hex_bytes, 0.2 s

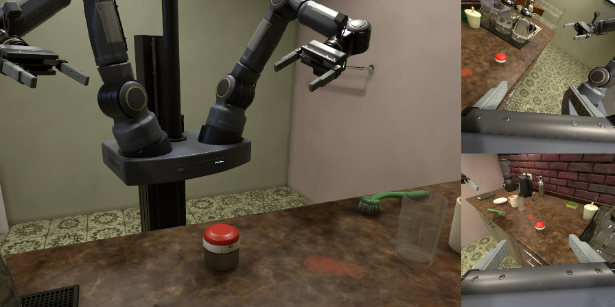R -338 56 681, 84 36 -40, -42 -4 -91, 110. L 159 50 842, -78 43 -46, -61 -33 73, 110. Camera 352, 0 29 96, 100 -2 0

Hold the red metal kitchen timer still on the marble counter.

81180C86C8917F97EA53C7F37DA8617FF86980C37D
